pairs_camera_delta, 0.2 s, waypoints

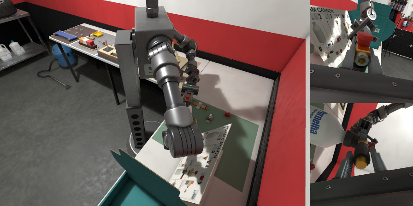R 185 24 910, 32 -71 63, -55 -68 -49, 38. L 207 -25 956, -32 70 -64, -95 -22 23, 26. Base. Camera 907, -1 -68 -73

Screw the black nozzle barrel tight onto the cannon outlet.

R: position x=-1 y=+0 z=+0 rotation rx=-10.1 ry=+22.3 rz=-19.9 | L: position x=+0 y=-1 z=+0 rotation rx=+0.1 ry=+0.0 rz=+0.0 grip=-26 | base forward=+0 left=+0 turn_left=+0.0
